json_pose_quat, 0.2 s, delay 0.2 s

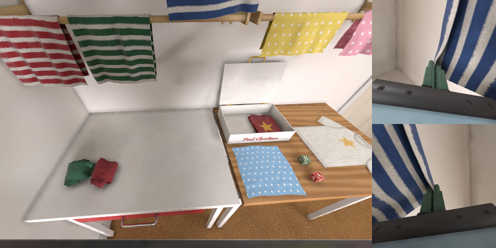R 573 -143 1048, 81 5 59, -59 -5 81, 2. L 569 50 1048, 81 6 58, 58 5 -81, 2. Base. Head 0 45. Camera 152 0 751, 71 0 -71, 0 -100 0
{"right": {"position": [0.573, -0.143, 1.048], "rotation": [0.608, 0.313, 0.327, 0.652], "gripper": 0.002}, "left": {"position": [0.569, 0.050, 1.048], "rotation": [0.654, -0.334, 0.310, -0.603], "gripper": 0.002}, "base": [0.000, 0.000, 0.000], "head": [0.000, 0.785]}

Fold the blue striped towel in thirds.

{"right": {"position": [0.579, -0.143, 1.084], "rotation": [0.606, 0.317, 0.331, 0.650], "gripper": 0.003}, "left": {"position": [0.574, 0.051, 1.083], "rotation": [0.651, -0.338, 0.316, -0.601], "gripper": 0.003}}
